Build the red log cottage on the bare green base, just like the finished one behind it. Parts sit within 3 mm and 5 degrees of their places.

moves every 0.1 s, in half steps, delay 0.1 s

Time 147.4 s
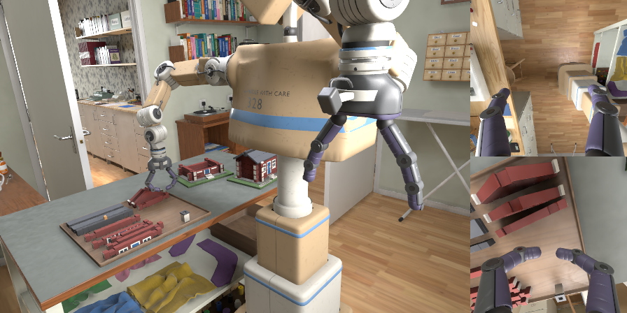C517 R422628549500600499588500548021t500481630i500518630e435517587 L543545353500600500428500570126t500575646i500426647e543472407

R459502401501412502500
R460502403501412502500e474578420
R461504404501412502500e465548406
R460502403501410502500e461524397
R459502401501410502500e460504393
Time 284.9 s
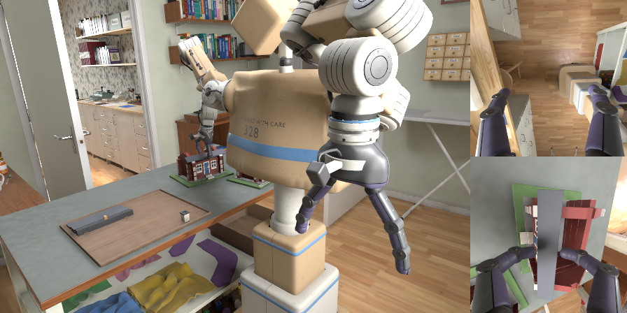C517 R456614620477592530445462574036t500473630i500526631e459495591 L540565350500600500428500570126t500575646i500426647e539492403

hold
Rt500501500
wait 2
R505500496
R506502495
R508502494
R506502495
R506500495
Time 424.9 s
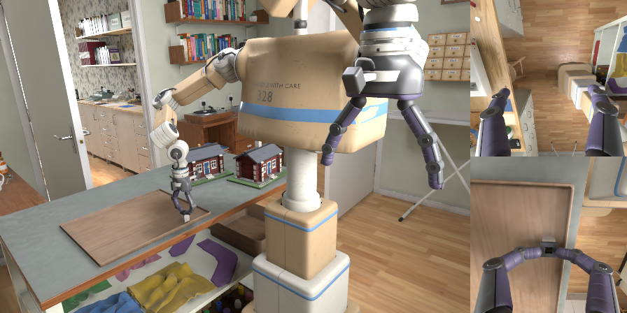C517 R450636516500600500571500430020t500481630i500518630e436543563 L551540357500600500428500570126t500575646i500426647e551467411

Rt500505498i500494497
Ri500493497
Rt500506498i500492497
Rt500506497i500491496
Rt500507497i500490496
Ri500488494
Rt500508496
hold
Rt500509495i500486493
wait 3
R503496500
hold
R503492500
R501490502
R501486502
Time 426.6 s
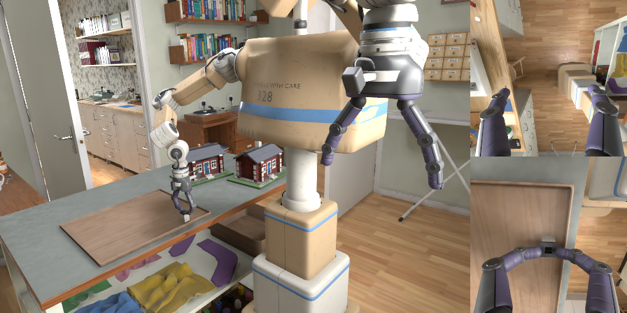C517 R450636516500600500571500430020t500481630i500518631e436542563 L551540357500600500428500570126t500575646i500426647e551467411

R503482500
R503482500
hold
hold
hold
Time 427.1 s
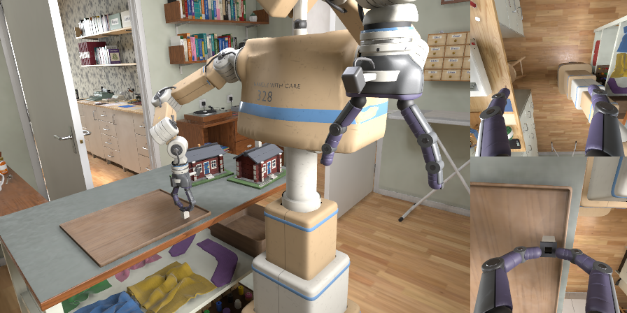C517 R450633517500600500571500430020t500481630i500518631e435541563 L551540357500600500428500570126t500575646i500426647e551467411

R501492502
R501484507
R495474522501500502500
R489468543503502503500
R483466564505502503500
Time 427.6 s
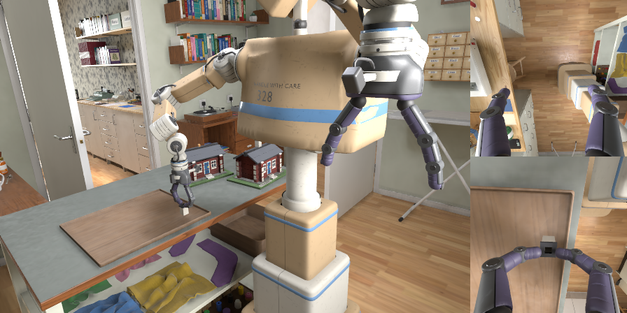C517 R449629520499600500571501429020t500481630i500518631e435539565 L551540357500600500428500570126t500575646i500426647e551467411

R482468578507502505500
R481468584507504505500
R481466586505504506500
R486468585505504506500
R488468586507504505500
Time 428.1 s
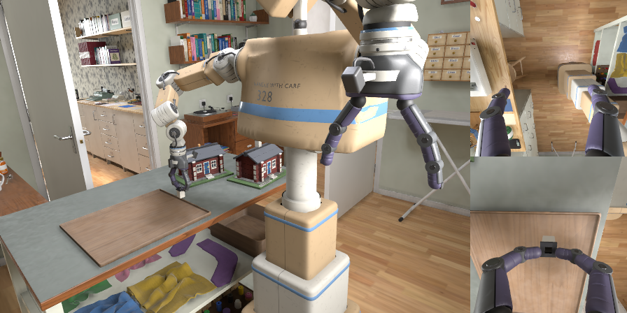C517 R443621541494600505569508428020t500481630i500518631e438526581 L551540357500600500428500570126t500575646i500426647e551467410

R491468586508502506500
R493466587508502506500
R495466588507504505500
R495466588507504505500
R500466587507504505500
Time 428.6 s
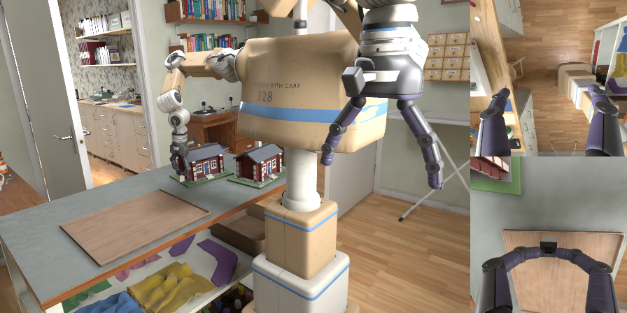C517 R440613563490599512566516426020t500481630i500518631e445508594 L551540357500600500428500570126t500575646i500426647e551467410

R503466587505504506500e549434530
R507468586505504506500
R508468587506502508500
R510466586508502506500
R512466589507504505500
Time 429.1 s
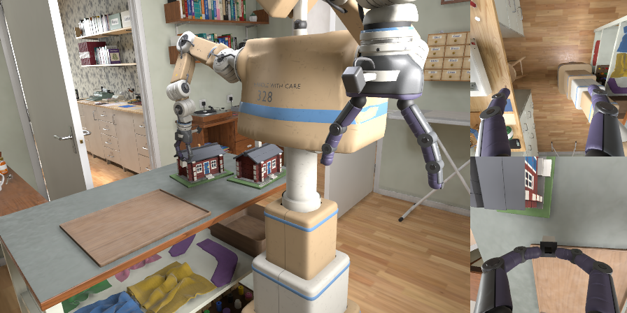C517 R441605586485597518563523426020t500481630i500518631e458490601 L551540357500600500428500570126t500575646i500426647e551467410

R517468585507504505500
R517466585508504506500
R520466585508504506500
R522468586507504505500e556472510
R526468583505502506500
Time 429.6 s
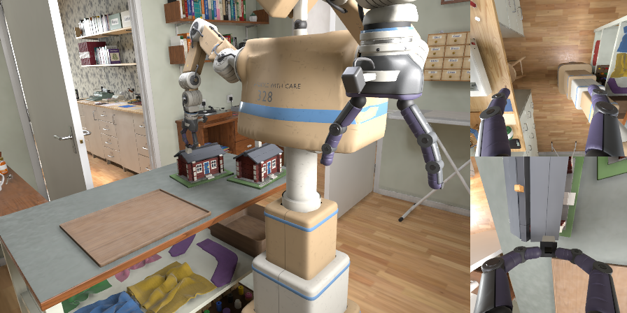C517 R444597609481595525559531425020t500481630i500518631e471478603 L551540357500600500428500570126t500575646i500426647e551467410

R526470580505502506500
R525476573507504505500
R523484559505504503500
R516494534
R509500516501500502500
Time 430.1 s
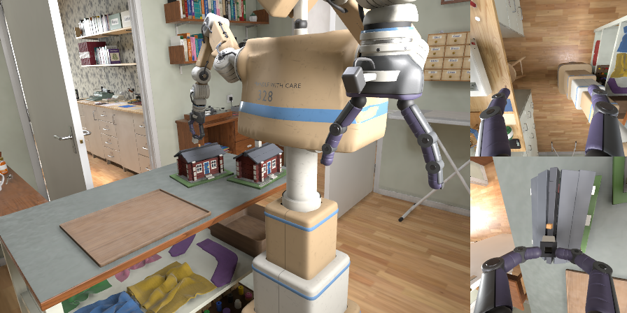C517 R450592627478593529555537425020t500481630i500518631e484473605 L551540357500600500428500570126t500575646i500426647e551467410

R504500507
hold
hold
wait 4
R510500505499500498500
R516500510495500497500e495498497
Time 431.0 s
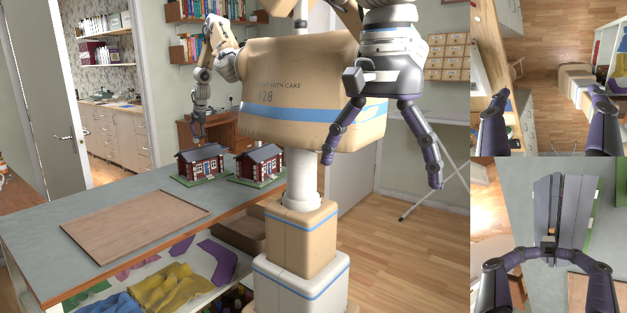C517 R450592629478593530555537425020t500481630i500518631e485474606 L551540357500600500428500570126t500575646i500426647e551467410

R517502511495500497500e489496496
R517504511497500497500e487500498
R512506508499500498500e493504501
R507506502e494508502
R504506499
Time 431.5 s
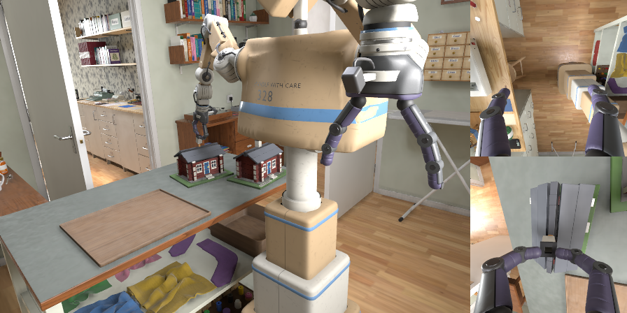C517 R453594631480594527556533424020t500481630i500518631e483474605 L551540357500600500428500570126t500575646i500426647e551467410

R503506500
hold
R504502502
R503500503
R500498503
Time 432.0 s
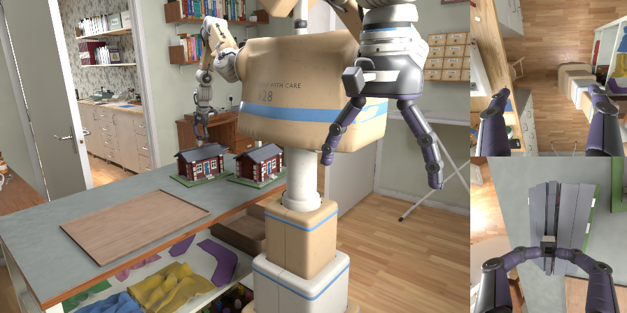C517 R453596631480594527556533424020t500481630i500518631e482475606 L551540357500600500428500570126t500575646i500426647e551467410

R500498503
R500498503499500498500
R501500504493500495500
R501500504489500493500
hold
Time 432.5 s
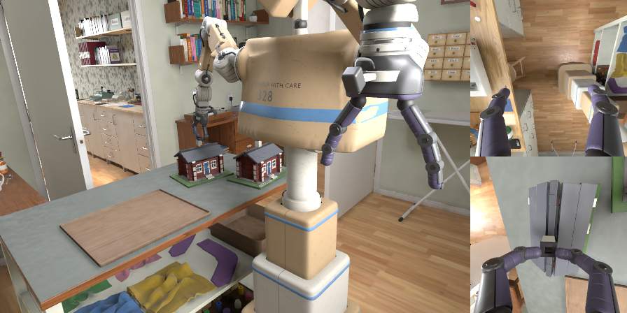C517 R453596632482595525557531424020t500481630i500518631e481476606 L551540357500600500428500570126t500575646i500426647e551467410

R501498502497500497500
hold
hold
R500498503488500492500
R498500507476500484500
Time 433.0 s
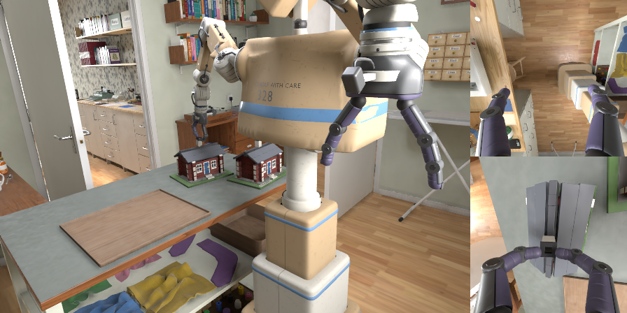C517 R453596632485596522558527423020t500481630i500518631e480476606 L551540357500600500428500570126t500575646i500426647e551467410

R495502510470500480500
R498504510472500479500
R498504507479500484500
R500504503485500489500
hold
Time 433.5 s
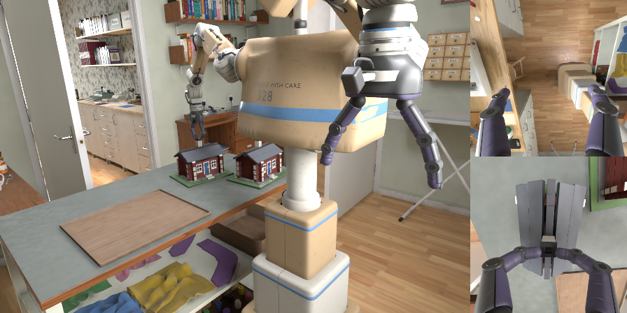C517 R452598634500600500560500420020t500481630i500518631e474481606 L551540357500600500428500570126t500575646i500426647e551467410

hold
hold
hold
hold
Rt500505497i500492497
Rt500499500i500499500
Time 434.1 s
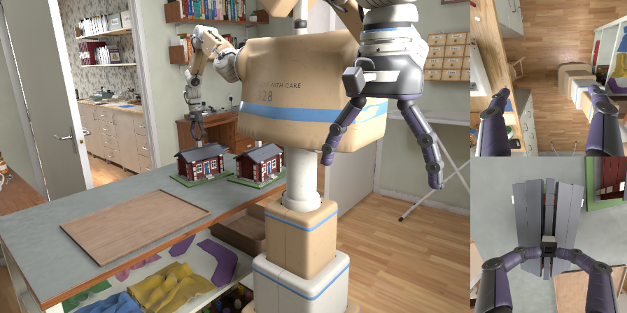C517 R452598634503600497560496420020t500481630i500518631e473483606 L551540357500600500428500570126t500575646i500426647e551467410

Rt500498500i500502500
Rt500496500i500504500
hold
Ri500503500
hold
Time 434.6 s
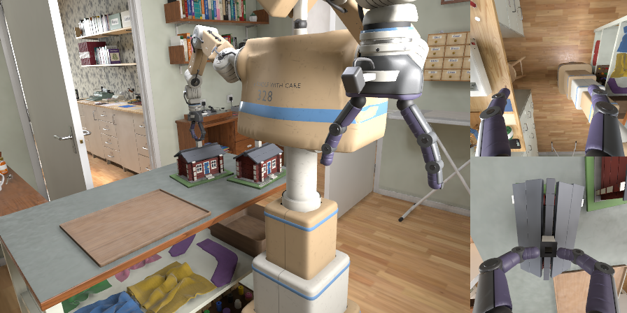C517 R451598634503600497560496420026t500478630i500520631e472483606 L551540357500600500428500570126t500575646i500426647e551467410

hold
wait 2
R503490500t500490501i500511501
R503480497t500487508i500523516
R501470486500494500500t500476515i500524515
R501468467500488500500t500480513
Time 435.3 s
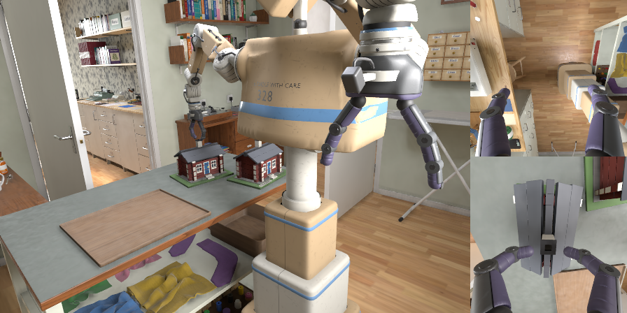C517 R451596633503600497560496420054t500467635i500537640e473481606 L551540357500600500428500570126t500575646i500426647e551467410

R498482439500480500500i500509503
R495500413500472500500t500495502
R493516399498466501500
R493524396498464501500
R492528394498464501500
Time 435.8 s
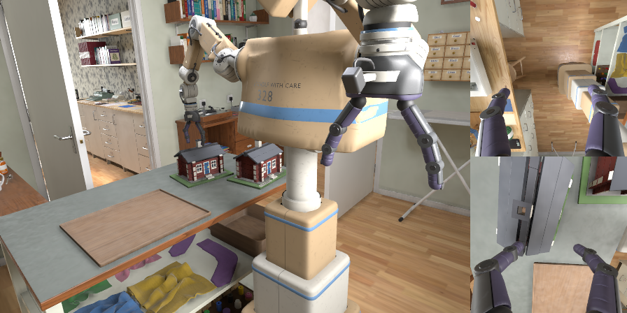C517 R450596613503600498577496436084t500449646i500550647e471474601 L551540357500600500428500570126t500575646i500426647e551467410

R495528395500464500500
R494528393501464502500
R494528393500464503500
R494528393498464501500
R495528395500464500500
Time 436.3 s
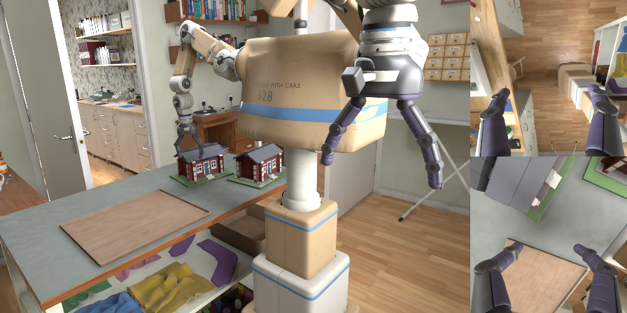C517 R447604586503600499593497465085t500449646i500550647e461480599 L551540357500600500428500570126t500575646i500426647e551467410

R492528391500464500500
R492528391498464501500
R492528391498464501500
R494528393500464503500
R493528396501466502500
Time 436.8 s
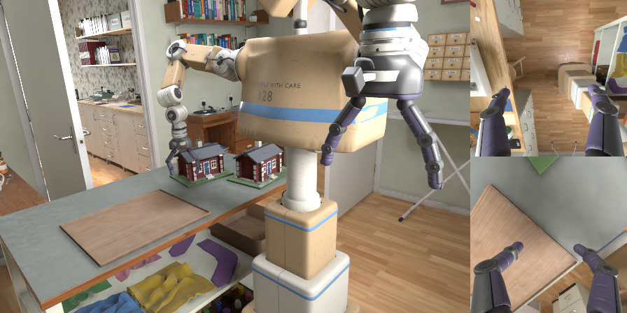C517 R444612558503600500600497497085t500449646i500550647e448498595 L551540357500600500428500570126t500575646i500426647e551467410

R494530390501464502500
R494528393501464502500
R494528393500462503500e468606412
R495528395500464503500e467578402
R494528393501464502500e467554392
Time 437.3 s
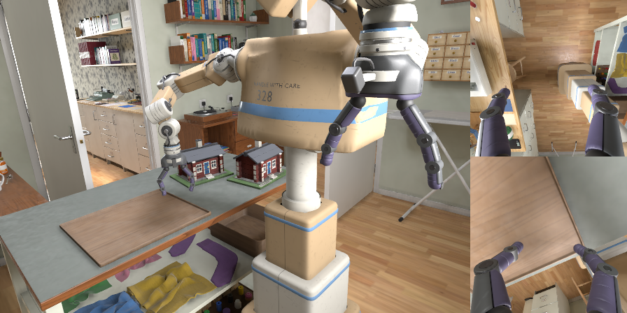C517 R442620529502600500596499529085t500449646i500550647e438528580 L551540357500600500428500570126t500575646i500426647e551467410

R495528395500464500500e471536388
R494528393498464501500e476520387
R494528393500464503500e481510385
R492526394500464503500e493512386
R494526409500468503500
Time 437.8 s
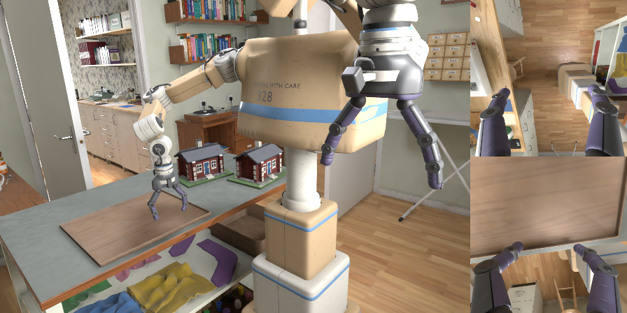C517 R439628501501600501581499558085t500449646i500550647e431537551 L551540357500600500428500570126t500575646i500426647e551467411

R495526423498474501500
R498520452497484503500
R500512479497492503500
R502506493
hold
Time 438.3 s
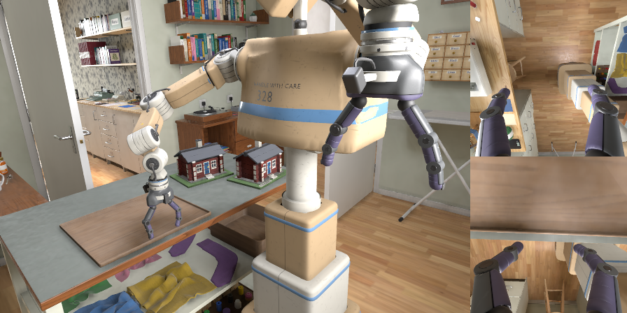C517 R438634487500600500570500571085t500449646i500550647e433541534 L551540357500600500428500570126t500575646i500426647e551467411

R501498502500500500500
hold
hold
R504496502
hold
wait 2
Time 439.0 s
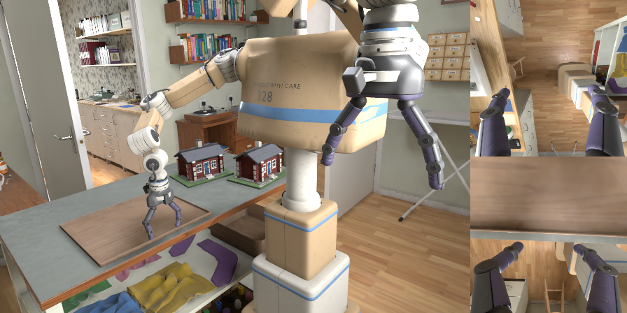C517 R438634487500600500570500571085t500449646i500550647e433541534 L551540357500600500428500570126t500575646i500426647e551467411

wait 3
R501502502
R502510499
R502520499
R500526500
R500526503
R498520504
